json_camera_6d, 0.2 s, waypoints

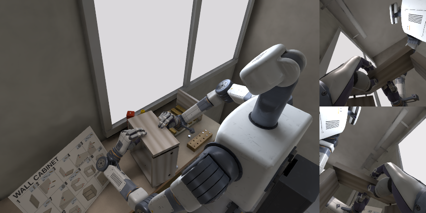R 6 104 1080, -66 44 -61, 5 -78 -62, 9, tips 17 36 124, 25 60 126, 9 60 125, -10 43 56, -22 42 51. L -80 133 1038, 80 -34 49, -5 78 63, 9, tips 15 -34 124, 25 -58 125, 6 -58 126, -10 -43 56, -22 -42 51. Base. Camera 1031, 4 -77 -64
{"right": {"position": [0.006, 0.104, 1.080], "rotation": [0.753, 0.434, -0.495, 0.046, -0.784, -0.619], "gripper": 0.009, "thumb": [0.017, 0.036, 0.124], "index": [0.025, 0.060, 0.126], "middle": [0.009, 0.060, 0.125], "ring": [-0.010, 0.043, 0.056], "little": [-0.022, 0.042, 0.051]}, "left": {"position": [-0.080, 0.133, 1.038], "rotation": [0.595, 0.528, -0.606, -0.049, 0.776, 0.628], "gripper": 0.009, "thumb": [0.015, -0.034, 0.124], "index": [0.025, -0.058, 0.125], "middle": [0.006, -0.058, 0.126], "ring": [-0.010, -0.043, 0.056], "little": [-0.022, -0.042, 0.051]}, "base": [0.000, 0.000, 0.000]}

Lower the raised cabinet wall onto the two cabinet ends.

{"right": {"position": [0.006, 0.110, 1.085], "rotation": [0.753, 0.438, -0.490, 0.048, -0.780, -0.624], "gripper": 0.000, "thumb": [0.022, 0.076, 0.101], "index": [0.019, 0.034, 0.114], "middle": [0.005, 0.040, 0.114], "ring": [-0.010, 0.043, 0.056], "little": [-0.021, 0.041, 0.051]}, "left": {"position": [-0.081, 0.139, 1.043], "rotation": [0.593, 0.530, -0.606, -0.053, 0.777, 0.627], "gripper": 0.000, "thumb": [0.021, -0.076, 0.101], "index": [0.019, -0.035, 0.113], "middle": [0.005, -0.037, 0.113], "ring": [-0.010, -0.044, 0.056], "little": [-0.021, -0.041, 0.052]}, "base": [0.000, -0.001, 0.000]}
